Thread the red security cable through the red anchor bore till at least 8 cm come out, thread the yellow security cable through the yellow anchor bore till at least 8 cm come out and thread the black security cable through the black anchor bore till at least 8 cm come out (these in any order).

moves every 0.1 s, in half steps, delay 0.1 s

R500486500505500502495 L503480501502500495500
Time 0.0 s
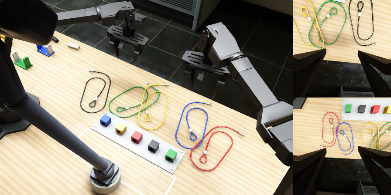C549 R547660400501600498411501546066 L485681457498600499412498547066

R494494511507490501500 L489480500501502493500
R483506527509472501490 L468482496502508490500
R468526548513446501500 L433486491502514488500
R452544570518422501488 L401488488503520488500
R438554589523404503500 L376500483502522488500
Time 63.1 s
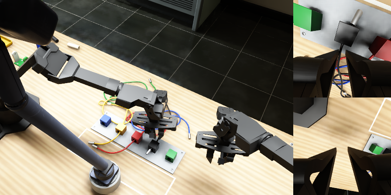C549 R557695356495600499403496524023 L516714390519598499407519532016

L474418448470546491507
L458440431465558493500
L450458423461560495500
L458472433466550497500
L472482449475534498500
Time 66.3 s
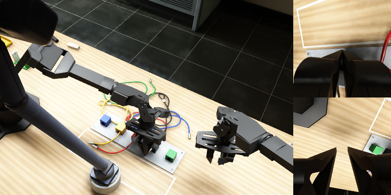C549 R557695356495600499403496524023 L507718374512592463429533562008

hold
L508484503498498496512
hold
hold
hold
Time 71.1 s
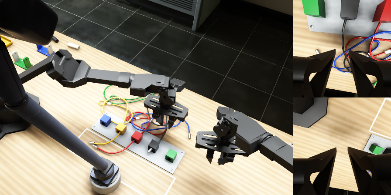C549 R557695356495600499403496524023 L524709398515599497417514553027

L509484507496492495497
L511494506491486495496
L514508507489480494500
L515518511487476495500
L511526511490480496500
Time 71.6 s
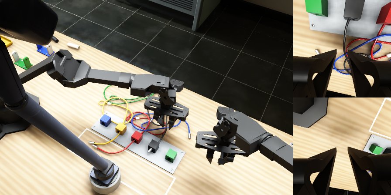C549 R557695356495600499403496524023 L525711398516599494413517546023

L510526509492486497500
L509520507
L507514506
L507504506
L505496507
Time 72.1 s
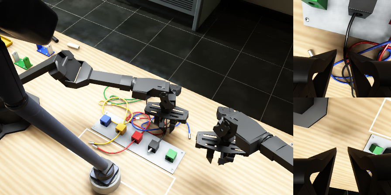C549 R557695356495600499403496524023 L526717399516598492411518541023

hold
L505488507
hold
L507484506498498496477
hold
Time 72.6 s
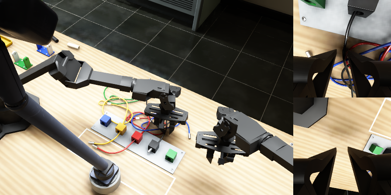C549 R557695356495600499403496524023 L526719399516598492410518541022

hold
hold
hold
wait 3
L507470497499500494500
L505462487501502491500
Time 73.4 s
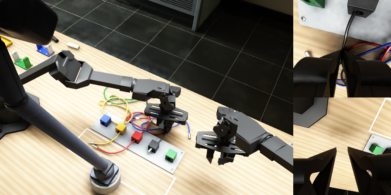C549 R557695356495600499403496524023 L526719399516598491410518541003

L500458480501504491500
L495456472
L491448463498506490500
L486448458498506490500
L485450454498506490500
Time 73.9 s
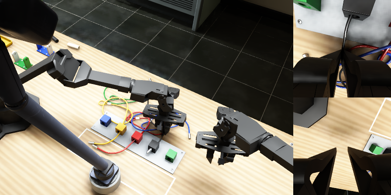C549 R557695356495600499403496524023 L524720397515599492411517542002

L486450456498506490500
L486450458498506490500
L485450461498506490500
L489452463499506492500
L493452468
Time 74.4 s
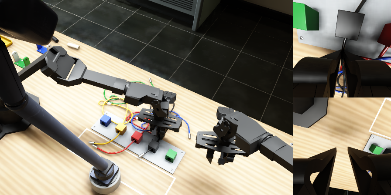C549 R557695356495600499403496524023 L519719391515598491412518545002

L498454475
L500454480
hold
L505452487498502490517
hold
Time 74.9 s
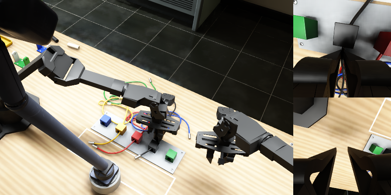C549 R557695356495600499403496524023 L518719389515599492413517546006

hold
hold
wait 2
L513464499499500492500
L519472509
L528474519499498494497
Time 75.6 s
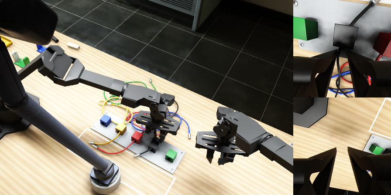C549 R557695356495600499403496523023 L518719389515598492413517546020

L536474528499494494500
L537478541498482494500
L536478548497470493500
L528472545497464493500
L523468538499464492500
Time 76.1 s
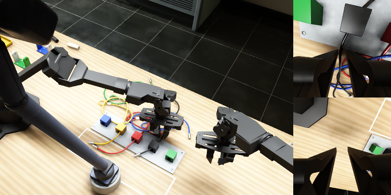C549 R557695356495600499403496523023 L522719394516598492409518538017

L517468525499474492500
L515466515499484492483
hold
hold
L512466508499496492500
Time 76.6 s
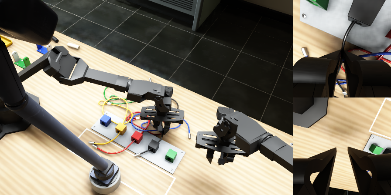C549 R557695356495600499403496523023 L523719398517598494405518525003

hold
hold
L507464495499502492500
L502462484499506492500
L498460475499508492500
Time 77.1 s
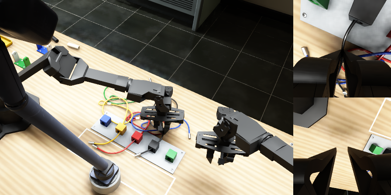C549 R557695356495600499403496523023 L523719398518598495405518525003

L495454467499512492500
L493450457498514490500
L491450454498516490500
L490450452498514490500
L489452455499514492500
